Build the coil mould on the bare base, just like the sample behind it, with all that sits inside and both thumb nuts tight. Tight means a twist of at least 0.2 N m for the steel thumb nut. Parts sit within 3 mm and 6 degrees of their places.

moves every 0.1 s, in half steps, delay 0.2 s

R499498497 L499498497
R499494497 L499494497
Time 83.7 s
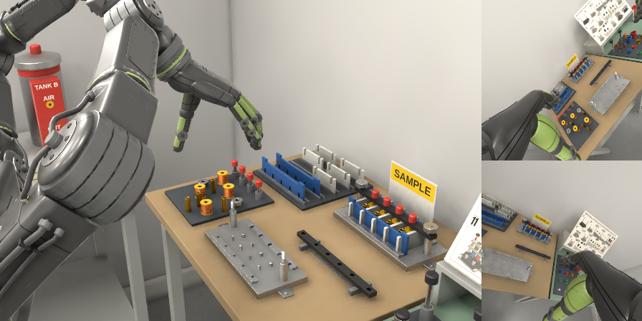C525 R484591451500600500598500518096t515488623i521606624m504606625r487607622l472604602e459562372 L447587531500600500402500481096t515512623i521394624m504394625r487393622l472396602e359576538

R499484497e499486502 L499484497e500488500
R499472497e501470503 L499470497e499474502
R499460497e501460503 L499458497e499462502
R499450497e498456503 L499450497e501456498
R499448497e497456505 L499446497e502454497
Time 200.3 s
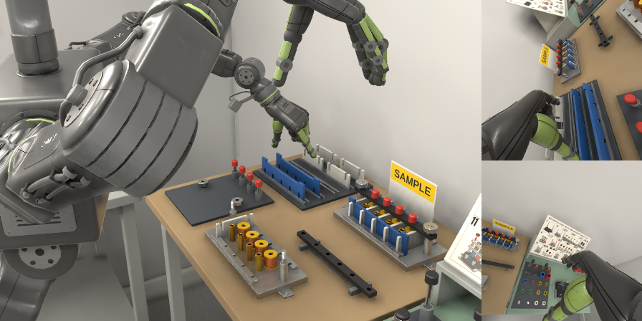C525 R521556420499600500599501511096t515488623i521606624m504606625r487607622l472604602e472546356 L524651576516596524419499559068t515510623i515397624m506457574r490460566l479461559e428579596

L536504565504536498500
L535510563504534498500
L529516550502528497500
L519524535502520497500
L508524521501510498500
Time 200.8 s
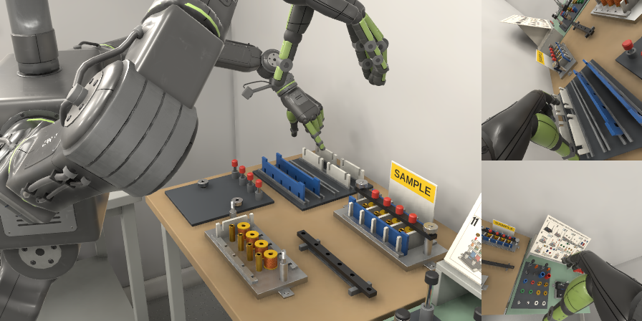C525 R521556420499600500599501511096t515488623i521606624m504606625r487607622l472604602e472546356 L535653595524595518445498583068t515510623i515397624m506457574r490460566l479461559e441585592

L502518508
L497508501
hold
hold
L499498497
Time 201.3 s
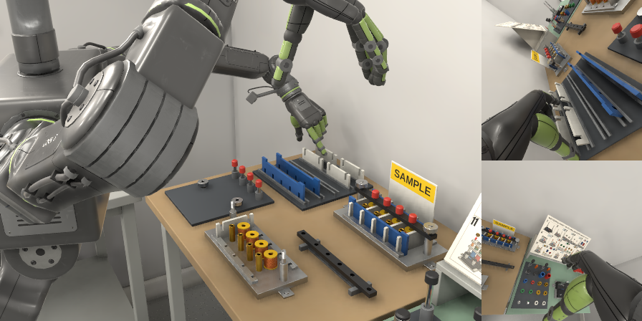C525 R521556420499600500599501511096t515488623i521606624m504606625r487607622l472604602e472546356 L537659599526595516451499587068t515510623i515397624m506457574r490460566l479461559e449590589

hold
hold
hold
L498494496
hold
hold
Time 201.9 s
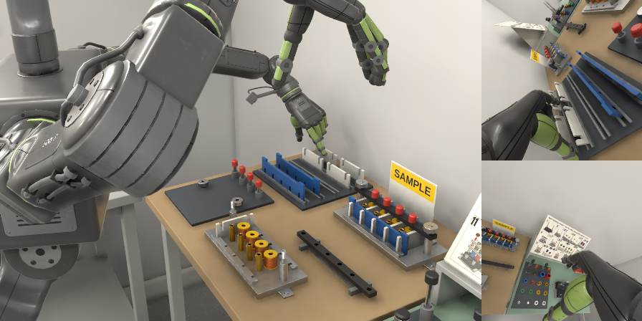C525 R521556420499600500599501511096t515488623i521606624m504606625r487607622l472604602e472546356 L537659599526595516451499587068t515510623i515397624m506457574r490460566l479461559e449590589

L499496497
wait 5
L498506496502502501500
L498514496
L499520497500502500500
L498518499
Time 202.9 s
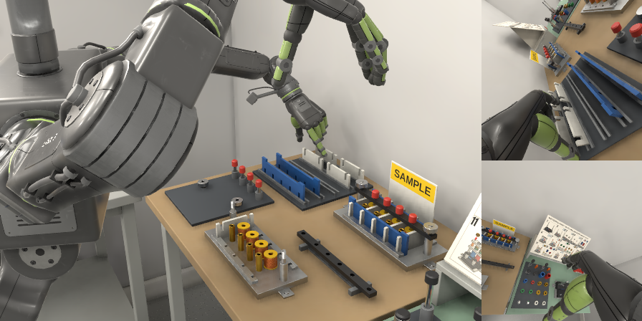C525 R521556420499600500599501511096t515488623i521606624m504606625r487607622l472604602e472546356 L537659599526595517451498587068t515510623i515397624m506457574r490460566l479461559e449591588

L497516498
L498508499t501500500
Lt500501500
hold
Lt500492501i500507501
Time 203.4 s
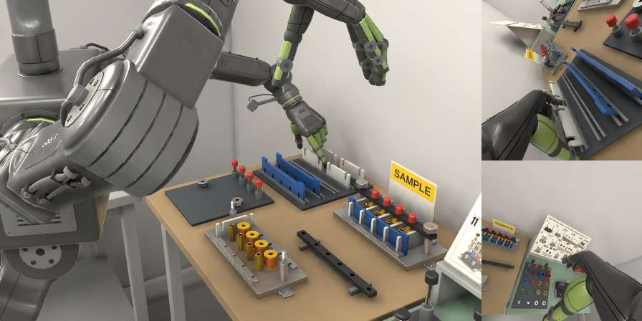C525 R521556420499600500599501511096t515488623i521606624m504606625r487607622l472604602e472546356 L537664599526595516452498588068t515510624i515397624m506457574r490460566l479461559e451593587

Lt500492501
L498498499i500507500
Lt500499500i500502500
Lt500494502i500506502m500500498r500500498l500500499
Lt500492502i500507502m500500497r500500497l500500497
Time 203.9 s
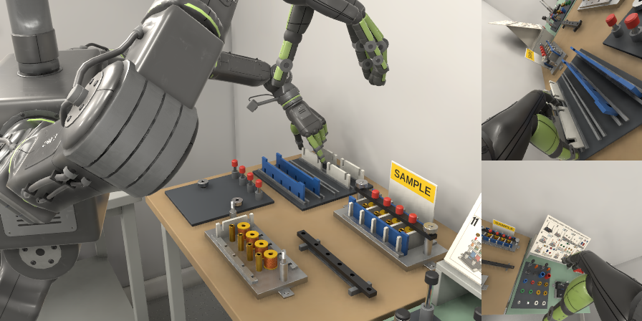C525 R521556420499600500599501511096t515488623i521606624m504606625r487607622l472604602e472546356 L537665599526595516452498588060t515505624i515403625m506457574r490460566l479461559e451594587

Lt500491501i500508501m500500497
Lm500500497r500500497l500500497
Lm500500497r500500497
Lm500500497r500500497l501499498
Lm500500497r500500497l501499498
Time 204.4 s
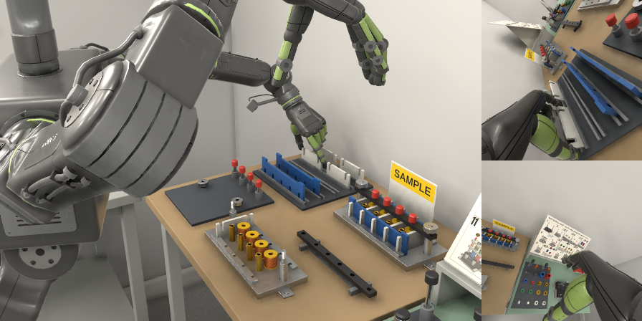C525 R521556420499600500599501511096t515488623i521606624m504606625r487607622l472604602e472546356 L537664599526595516452498588059t515504624i515403625m506457570r490460562l479460556e451594587

hold
Lm500500497r500499498l500500498
L497492498
L497474498
L495454492500498500500m500499499r499499499l500499499
L486442473500490500500
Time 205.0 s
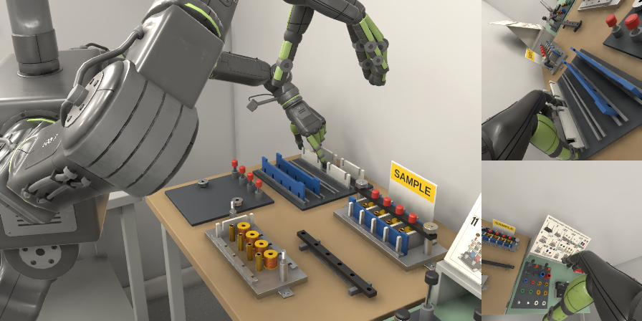C525 R521556420499600500599501511096t515488623i521606624m504606625r487607622l472604602e472546356 L537664599526595516452498588059t515504624i515403625m506457565r491459558l479460553e450594587

L476442451500480500500
L467454434500470500500e432458529
L463470422498466499500e437464523
Re502498501 L462482419497468498500e450474514
L466488424497470498500
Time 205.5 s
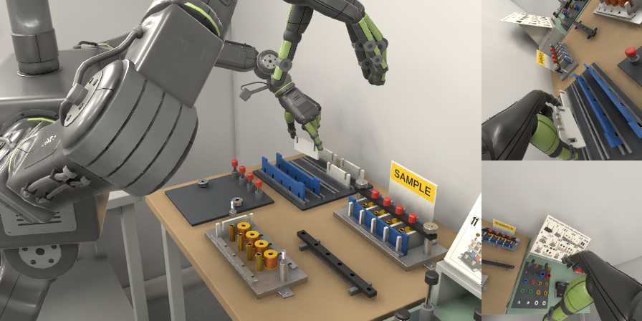C525 R521556420499600500599501511096t515488623i521606624m504606625r487607622l472604602e472546356 L532651588523595521437498578059t515504624i515403625m506456564r490459558l479459552e437584594

L467490427497470498500
L467490427498468499500
Re501500503 L466492429500468500500e489512503
L465492426499466497500e499520502
L463490422499464497500
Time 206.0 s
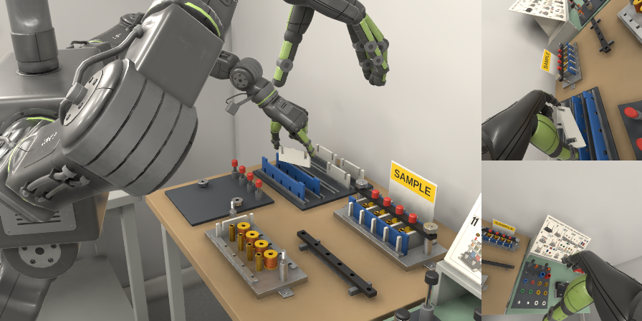C525 R521556420499600500599501511096t515488623i521606624m504606625r487607622l472604602e472546356 L523648568519595526417501556059t515504624i515403625m506456564r490459557l479459552e427580596

L463486418500462496500
L463488418502462497500
L465490419501462498500
L463490418501462498500
L462490419501464498500
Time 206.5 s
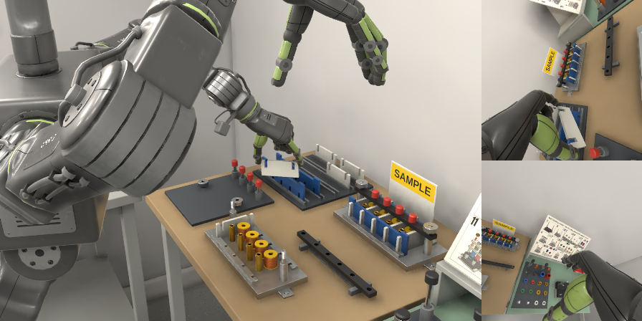C525 R521556420499600500599501511096t515488623i521606624m504606625r487607622l472604602e472546356 L512646546513594531403504525059t515504624i515403625m506456564r490459557l479459552e432583595

L462490419501464498500
L462492419501462498500e621504421
L460492418503462499500e623498406
L461494417503464499500e617492388
Re503502502 L463498418504464500500e608480373
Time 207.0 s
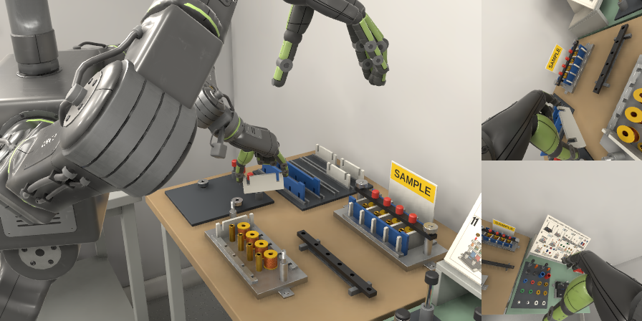C525 R521556420499600500599501511096t515488623i521606624m504606625r487607622l472604602e472546356 L503643526505594534401508494059t515504624i515403625m506456564r490459557l479459552e460585582

L463506425504464500500e588466366
L467514434502468501500e565460374
L479528457502478501500e539476411
L487536478502488501500e521490445
L493532496e509496466
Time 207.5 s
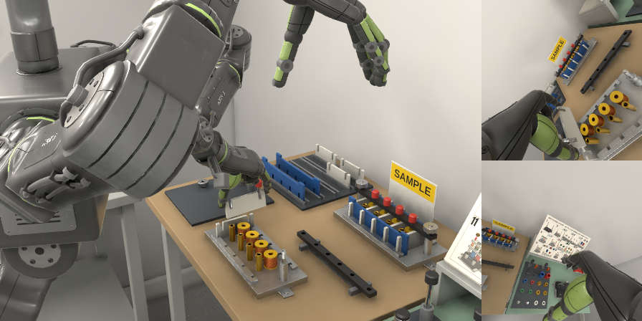C525 R521556420499600500599501511096t515488623i521606624m504606625r487607622l472604602e472545356 L493645503495593536409510461059t515504624i515403625m506456564r490459557l479459552e486579550

L496520502e504496486
L498508503e500500496
Le500498500
hold
hold
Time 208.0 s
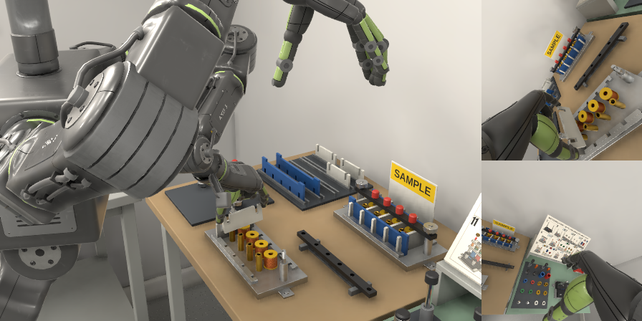C525 R521556420499600500599501511096t515488623i521606624m504606625r487607622l472604602e472546356 L492652502494593536410510458059t515504624i515403625m506456564r490459557l479459552e489578541

L497500501
hold
hold
hold
hold
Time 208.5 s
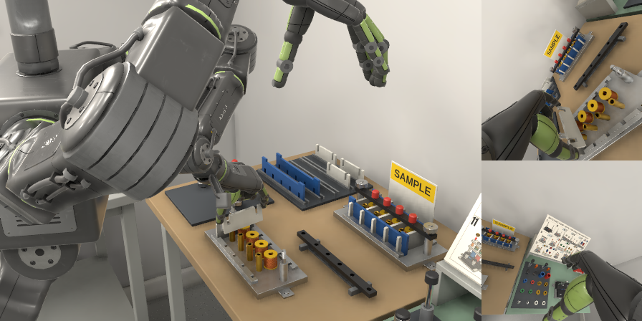C525 R521556420499600500599501511096t515488623i521606624m504606625r487607622l472604602e472546356 L492652502493593536410510458059t515504624i515403625m506456564r490459557l479459552e489577541

hold
hold
L498498503
L497498505
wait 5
Lt499492501i501508501r500499500
hold
hold
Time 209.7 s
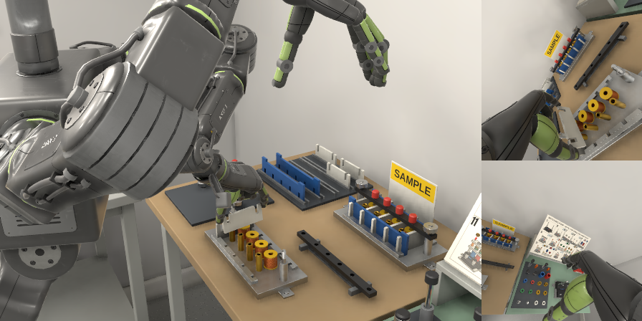C525 R521556420499600500599501511096t515488623i521606624m504606625r487607622l472604602e472546356 L492652502494593536410510458059t515504624i515403625m506456564r490459557l479459552e489577541

L500504504500498500500e500498500
L501508505497496501500e499488497
L501508503496496502500e499488497
L501506503e500488496
L500514504
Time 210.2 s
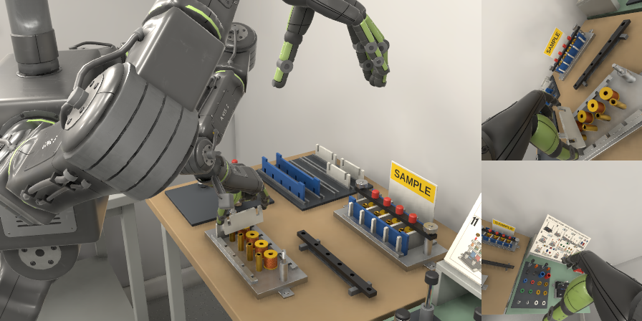C525 R521556420499600500599501511096t515488623i521606624m504606625r487607622l472604602e472546356 L493653503492593535411509456059t514504624i515403625m506456564r490458558l479459552e488576541

L499522502
L497524501
L497520501t501492501
L496514502498498499500
L496508502
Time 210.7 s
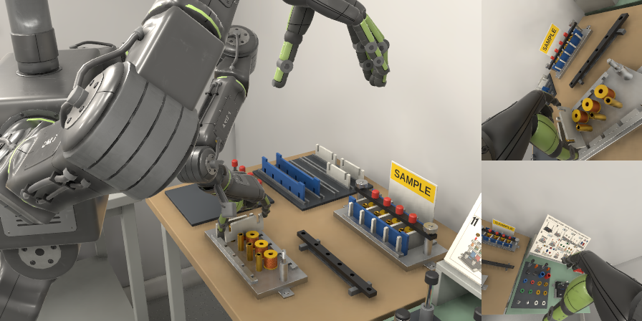C525 R521556420499600500599501511096t515488623i521606624m504606625r487607622l472604602e472546356 L493659503492593534411508456059t514504624i515403625m506456564r490458558l479459552e489578540

L496506500500500500500
L494502499
L494500499
L494500499
L496502500
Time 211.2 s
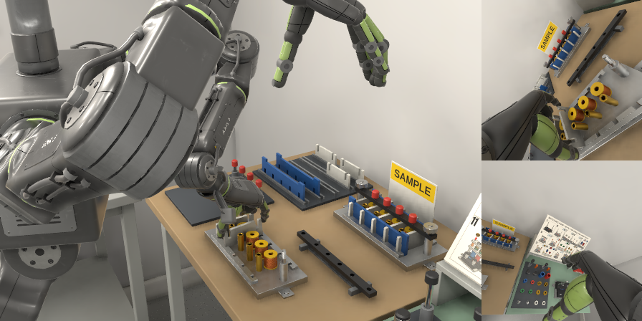C525 R521556420499600500599501511096t515488623i521606624m504606625r487607622l472604602e472546356 L492661503491594534411508455059t515504624i515403625m506456564r490458558l479459552e489580539

L496502502
L498502503498500503500
L501504503496500507500
L502504504495500509500
L504502505496500507500
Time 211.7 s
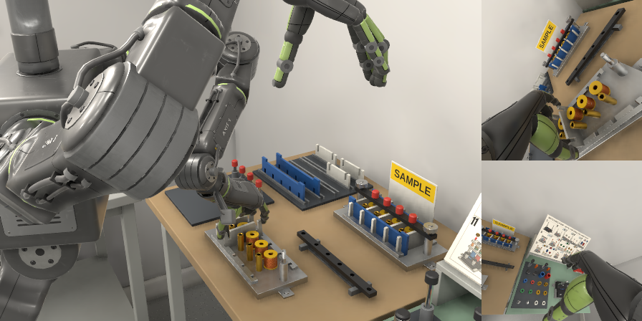C525 R521556420499600500599501511096t515488623i521606624m504606625r487607622l472604602e472546356 L492662503490594533411506455059t515503624i515402625m506456564r490458558l479459552e489581539

L502500504498500503500
hold
hold
hold
Lt501493502i499509502
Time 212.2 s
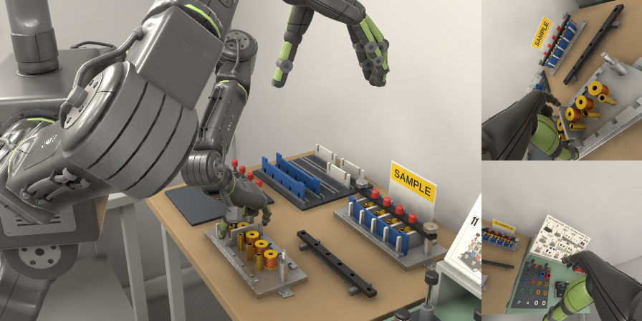C525 R521556420499600500599501511096t515488623i521606624m504606625r487607622l472604602e472546356 L493663503486594531411501455059t515503624i515403625m506456564r490458558l479459552e488580542

hold
hold
hold
hold
hold
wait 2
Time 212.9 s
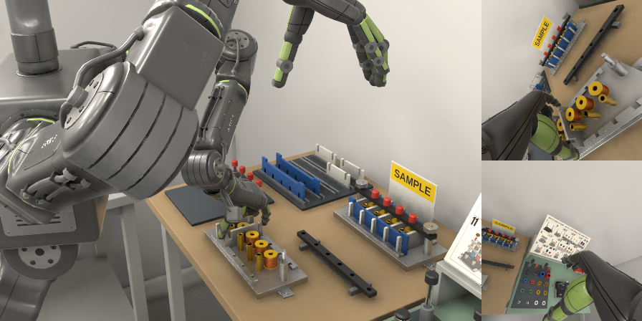C525 R521556420499600500599501511096t515488623i521606624m504606625r487607622l472604602e472546356 L493663503486594531411501455060t515504625i514403626m506456564r490458558l479459552e488580542

Lt500496501i500504501
Lt499500500i501500500
Lt500502500i500498500
Lt500504499i500496499
Lt501505498i500493498m500501502r500500502l500501502
L497496501t500505499m500501506r500500503l500502503
L499478502i501496499m500500506r500500504l501503503
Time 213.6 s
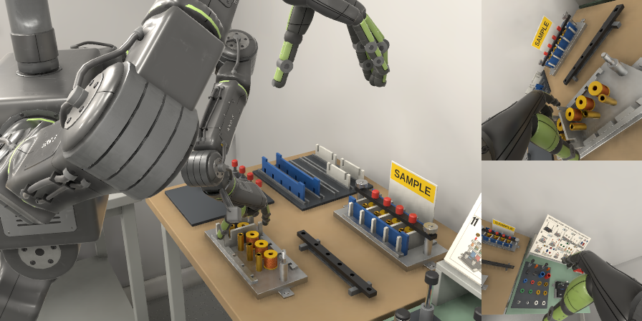C525 R521556420499600500599501511096t515488623i521606624m504606625r487607622l472604602e472546356 L493663503486594531411502455065t515508624i514400625m506456564r490458558l479459552e488580542

L503458506500504500500t500499501i501501501m500500506r500500504l501501504e494466515
L515452525497514501500t500498501m500500504r500500502e481446540
L530458543497526501500i500502501m500500503r500500502l500500503
L540470554498532499500r500500502
L543484558497534498500l500500502
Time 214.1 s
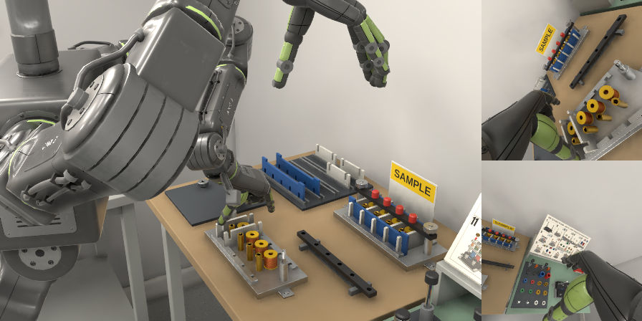C525 R521556420499600500599501511096t515488623i521606624m504606625r487607622l472604602e472546356 L495656505487594532409501459069t515510624i515396624m506457572r490458563l479461557e486574546

L543492558496536500500r500501501
L545494557496536500500r500501501e433506590
L545494557497536498500e424530592
L544496559497536498500r500501501e421540583
L543498558498534499500e427530568
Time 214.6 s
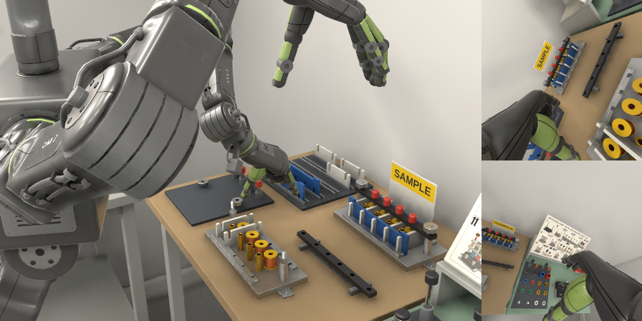C525 R521556420499600500599501511096t515488623i521606624m504606625r487607622l472604602e472546356 L509651522498595532400500494068t515510624i515397625m506456574r490459565l479461560e472567569

L544498559497534501500e435516550
L545498557496536500500e439512540
L544498556496536500500e446512533
L544496556497536501500e458510524
L545496557498536499500e473508514
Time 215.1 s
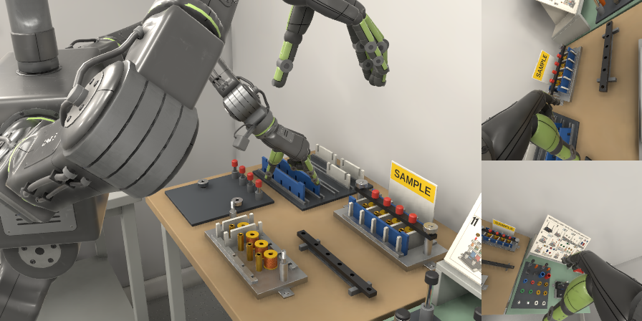C525 R521556420499600500599501511096t515488623i521606624m504606625r487607622l472604602e472546356 L521652538507596528404499528068t515510624i515397625m506456574r490460566l479461560e452573586

L544496556498534499500e483506509
L542496555497534501500e494504503
L541496552497534501500e506502497
L540496550500532500500e512512495
L542496551500532500500e517532494
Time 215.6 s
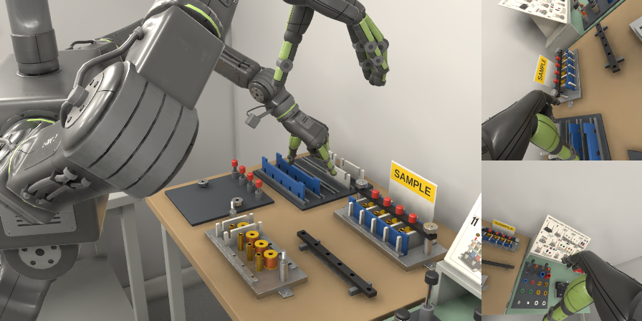C525 R521556420499600500599501511096t515488623i521606624m504606625r487607622l472604602e472546356 L534651554514596523418499557068t515510624i515397625m506456574r490460566l479461560e446575590

L542502555499534502500
L542504555498536499500
L542508551498536499500
L535516544500530500500
L526524531500520500500
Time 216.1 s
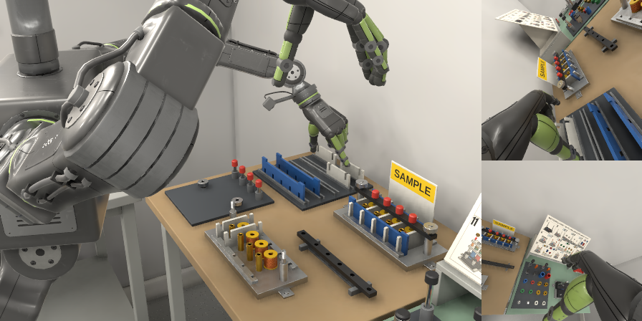C525 R521556420499600500599501511096t515488623i521606624m504606625r487607622l472604602e472546356 L546652569519597516440499580068t515510624i515397625m506456574r490460566l479461560e451583588

L513524517501512498500
L503518506
L499510502
hold
hold
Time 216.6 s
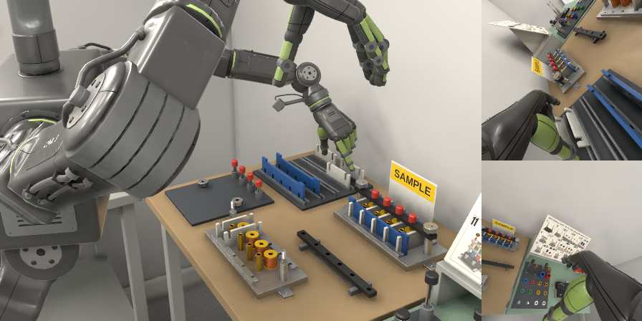C525 R521556420499600500599501511096t515488623i521606624m504606625r487607622l472604602e472546356 L552658574521597513452499588068t515510624i515397625m506456574r490460566l479461560e461591581

hold
hold
hold
L497496498
L496496495
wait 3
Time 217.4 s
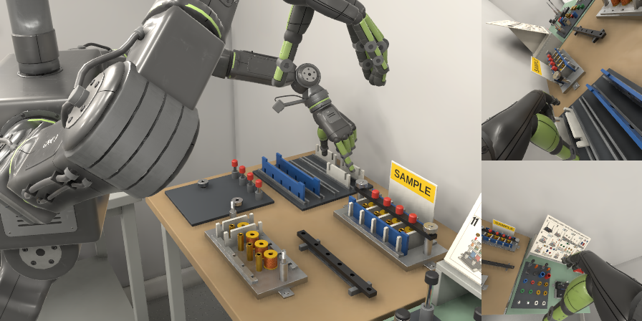C525 R521556420499600500599501511096t515488623i521606624m504606625r487607622l472604602e472546356 L552659574521597513452499587068t515510624i515397625m506456574r490460566l479461560e461592581

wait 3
L497510501499500502500
L497522501
L498524499
L500518500
hold
